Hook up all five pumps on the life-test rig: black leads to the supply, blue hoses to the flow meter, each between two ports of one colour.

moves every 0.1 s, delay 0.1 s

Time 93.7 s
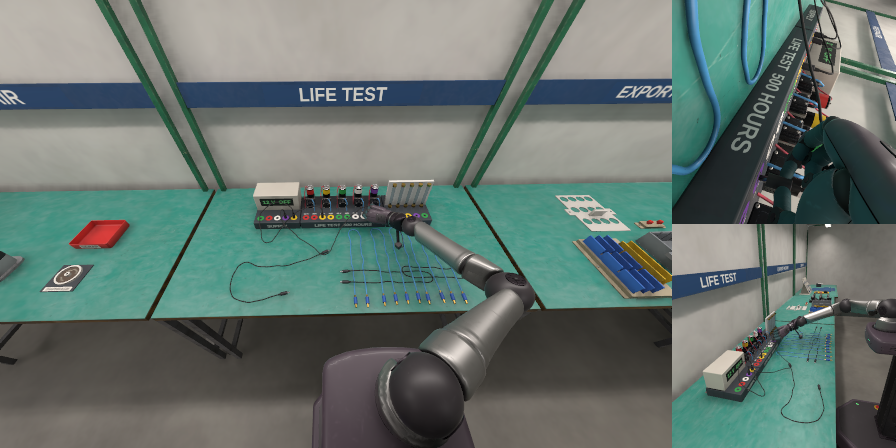C548 R541681431497543590400496499002t517534607i519555609m506545563r489543556l478542551e606633310

R500502501t502512494i502486492
R501502500t503513493i500485491
Rt503515492i503484490
hold
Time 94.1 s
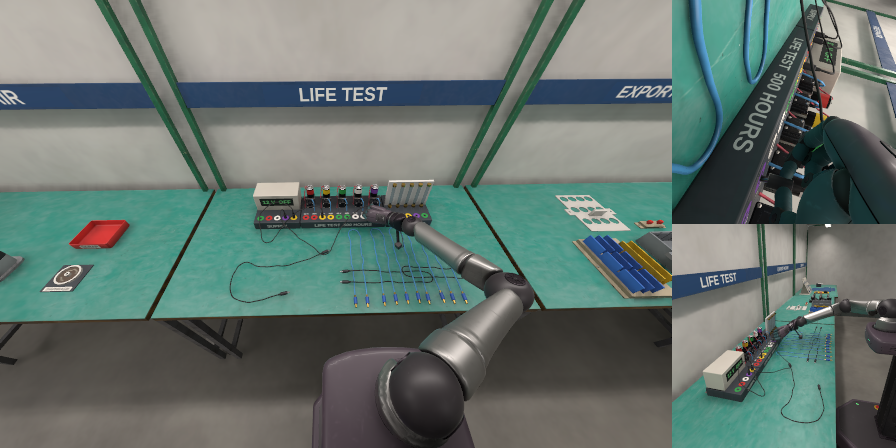C548 R541681432497543590400496499001t516534607i519555609m506545563r489543556l478542551e605633310

hold
R501504499t504521486i505478484m500500501
R502506499t506527481i507474478
R503508499t506527480i507473477
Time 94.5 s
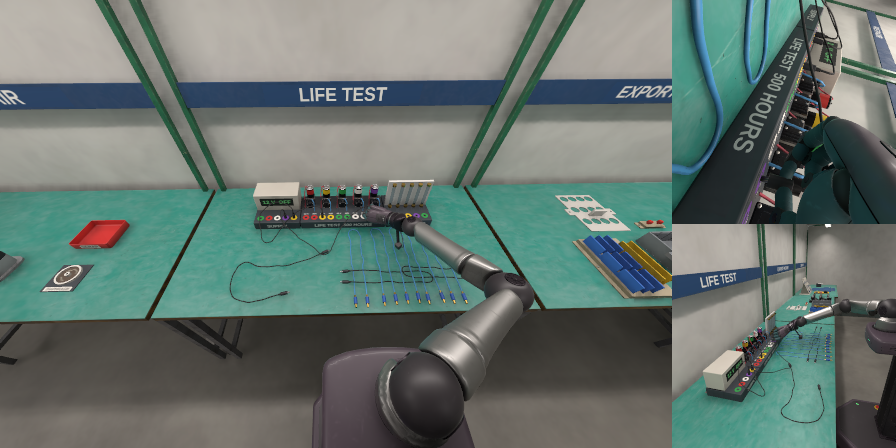C548 R541681432497543590400496499001t515534607i519555609m506545563r489543556l478542551e606633310

R504510499t506527480m500500499e499512498
R504510500e499513497
R505511501
R507512500
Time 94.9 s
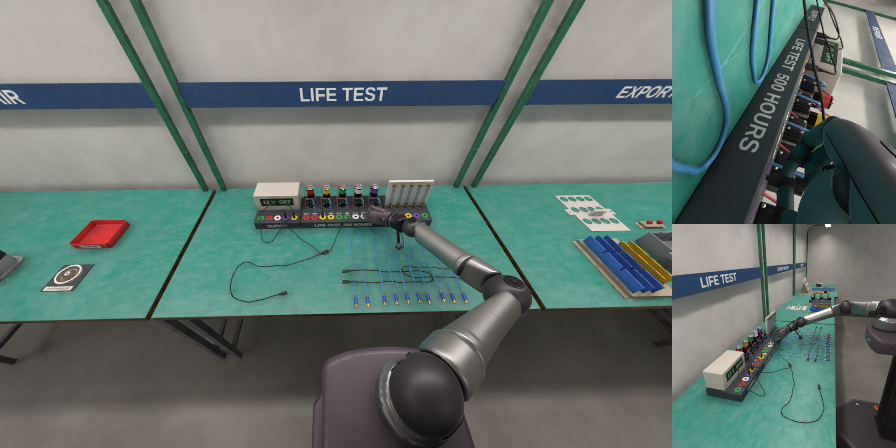C548 R542682432497543590400495499000t515536606i518556609m506545563r489543556l478542551e606635310

R509512498
R507511495
R504510493
R500510495
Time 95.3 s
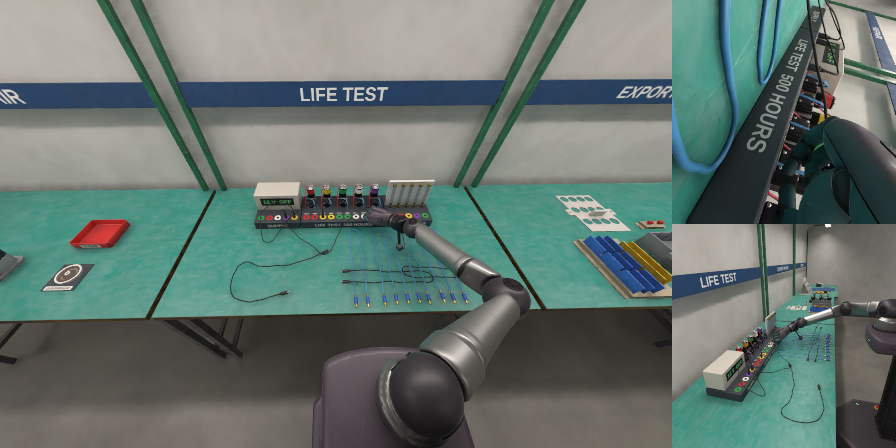C548 R543683432497543590400495499000t514538605i518558609m506545562r489543556l478542551e606637309

R498510499
R500510502
R504510504
R508510502
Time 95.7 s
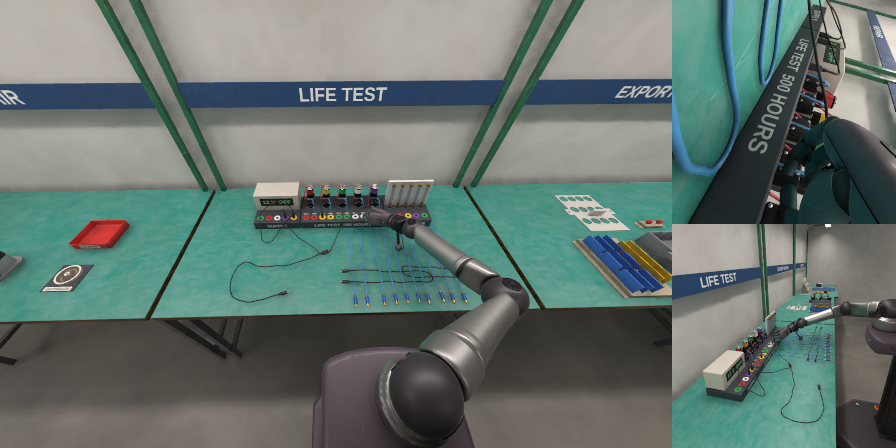C548 R542684432497543590400495499000t513538605i518558609m506545562r489543556l478542551e605637310

R509509499
R504504497
R497499496t507518488i506475483
R496498496t502507497i502490496
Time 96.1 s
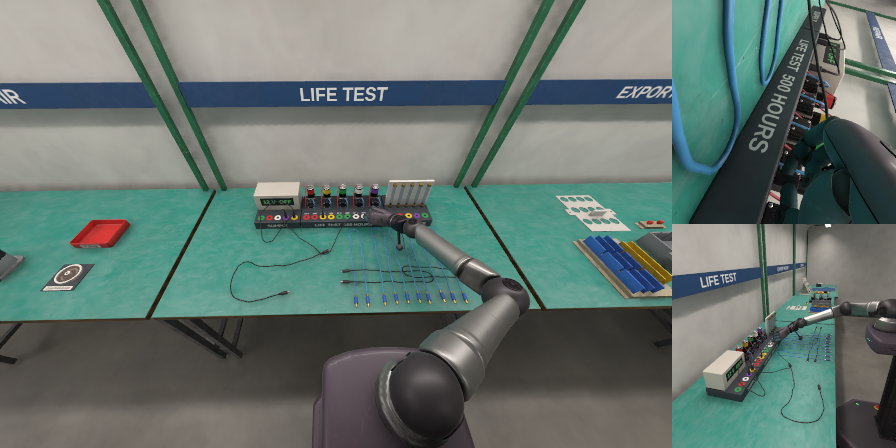C548 R543684432497543590400495499000t513538605i518558609m506545562r489543556l478542551e606637309

R497498496t500499499i500501500
Rt499498499i499504500
R499499498t499496500i499506499
Rt502491500i499508498m500499505r500498503l501498502
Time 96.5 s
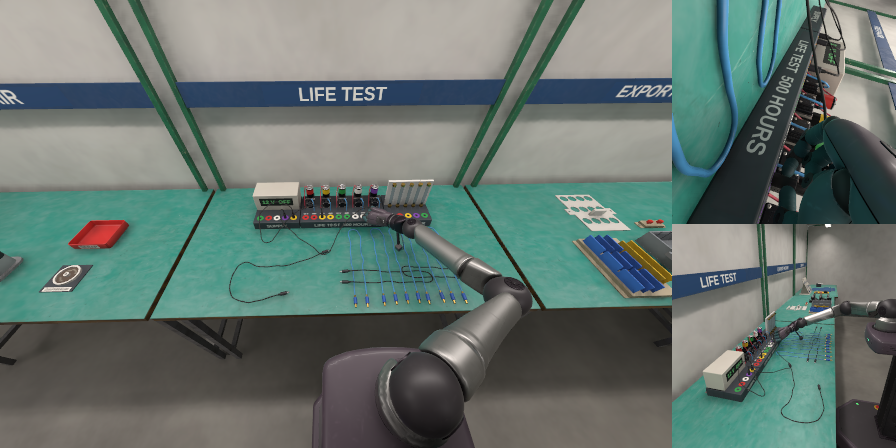C548 R541683431497543590400496499002t513535605i518560609m506545562r489543556l478542551e606636309

Rt503492502i499505499m500499506r501497504l500499503
Rt504496501i500502499m500500506r500498506l501498506
Rm500500506r500499503l500499503
R499498500t502501500m500500506r500500502l501498503
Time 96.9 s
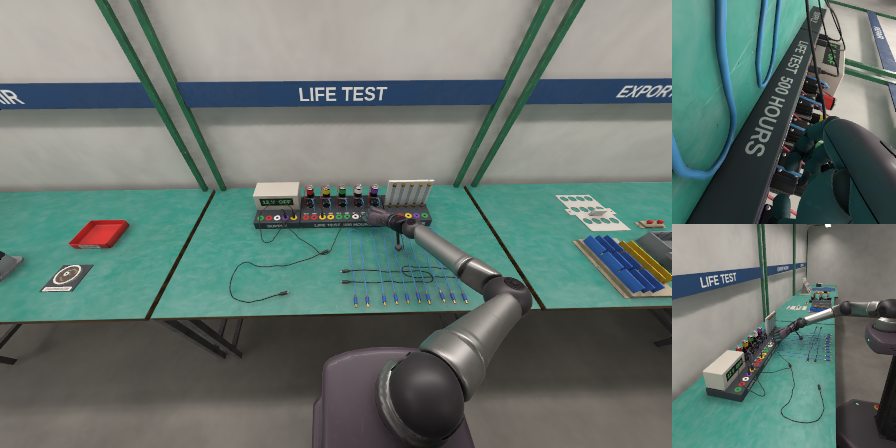C548 R541683431497543590400496499013t516528606i517566608m506544569r490540561l478540555e606636309

R499496500r500500502l501499503
R499491500l501500503
R499486500r500500502l500500502
R499486500r500500502l500500501
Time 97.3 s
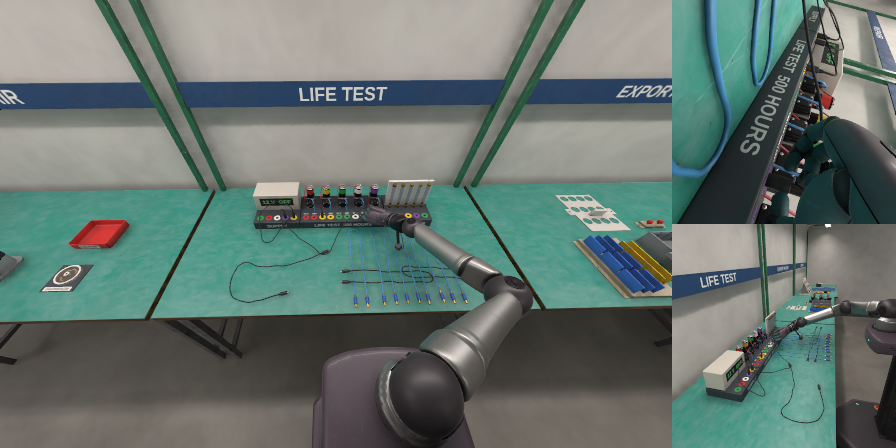C548 R541682431497543590400496499012t517528606i517566608m506544574r490540564l479539559e606635309

R499489500r500500502l500500501
hold
Rr500500501
hold
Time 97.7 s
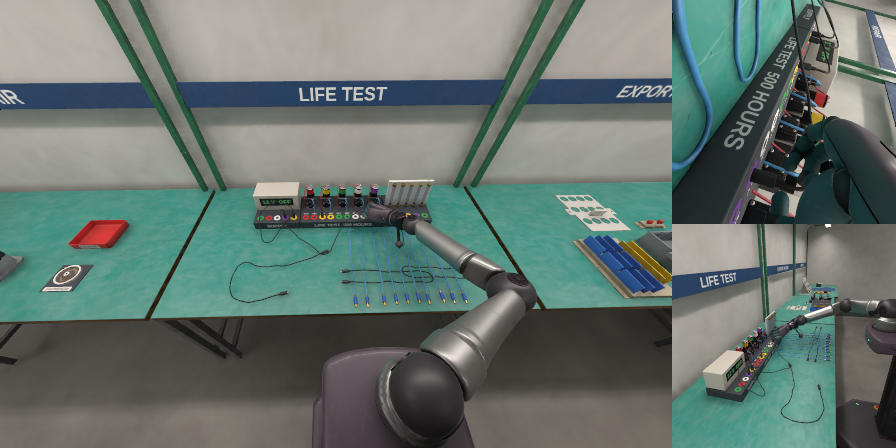C548 R541678431497543590400496499011t517528606i517566608m506544574r490540566l479539560e606632309

hold
R500495490
R500491480
R501485469
R501481462
